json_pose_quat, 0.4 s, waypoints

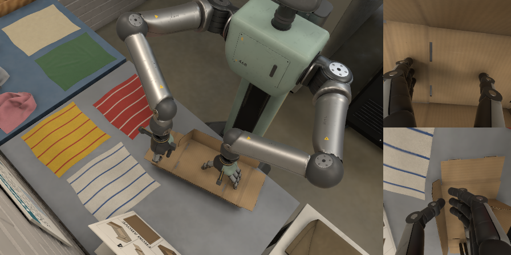R 523 -118 92, 0 0 -100, -98 -21 0, 7, tips 0 -13 145, 23 11 147, 0 11 146, -23 11 147. L 408 102 17, 1 1 -100, 23 -97 -1, 126, tips 0 76 145, 23 -74 146, 0 -74 147, -23 -74 146. Base. Camera 917 223 1202, -44 -25 -86, -61 78 8
{"right": {"position": [0.523, -0.118, 0.092], "rotation": [0.001, -0.779, 0.627, 0.003], "gripper": 0.007, "thumb": [0.000, -0.013, 0.145], "index": [0.023, 0.011, 0.147], "middle": [0.000, 0.011, 0.146], "ring": [-0.023, 0.011, 0.147]}, "left": {"position": [0.408, 0.102, 0.017], "rotation": [0.003, -0.993, -0.118, -0.005], "gripper": 0.126, "thumb": [0.000, 0.076, 0.145], "index": [0.023, -0.074, 0.146], "middle": [0.000, -0.074, 0.147], "ring": [-0.023, -0.074, 0.146]}, "base": [0.000, 0.000, 0.000]}

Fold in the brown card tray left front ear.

{"right": {"position": [0.578, -0.105, 0.087], "rotation": [0.001, -0.779, 0.627, 0.002]}, "left": {"position": [0.407, 0.103, 0.006], "rotation": [0.001, -0.993, -0.119, -0.006], "gripper": 0.117, "thumb": [0.000, 0.069, 0.147], "index": [0.023, -0.072, 0.147], "middle": [0.000, -0.071, 0.148], "ring": [-0.023, -0.065, 0.150]}}
